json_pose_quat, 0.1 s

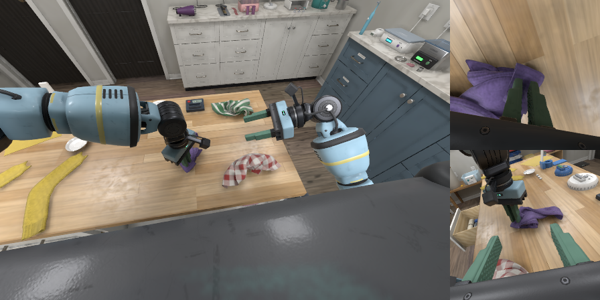R 464 -143 1017, 17 92 -34, 98 -18 -2, 68. L 455 74 888, 1 0 -100, -82 58 -1, 9. Base. Head -10 55. Camera 141 -12 1380, 57 -10 -82, -17 -99 0
{"right": {"position": [0.464, -0.143, 1.017], "rotation": [0.372, -0.633, -0.520, -0.436], "gripper": 0.068}, "left": {"position": [0.455, 0.074, 0.888], "rotation": [0.003, -0.460, 0.888, -0.001], "gripper": 0.009}, "base": [0.000, 0.000, 0.000], "head": [-0.172, 0.958]}

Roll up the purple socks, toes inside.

{"left": {"position": [0.456, 0.074, 0.888], "rotation": [0.003, -0.459, 0.888, -0.001], "gripper": 0.018}}
